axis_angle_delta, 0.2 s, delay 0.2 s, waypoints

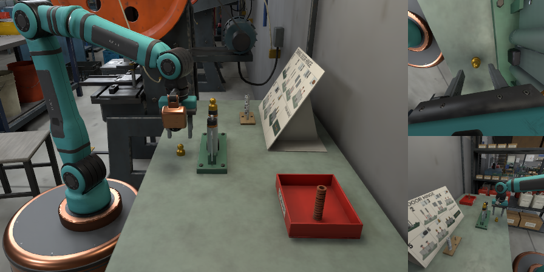R 489 -185 73, 0 0 -100, 100 -2 0, 55. Camera 609 -1116 498, -4 91 -42, 100 4 -2

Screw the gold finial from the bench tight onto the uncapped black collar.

position: 0.0 0.0 -0.9; rotation: 0.16 -0.40 0.90 0.4
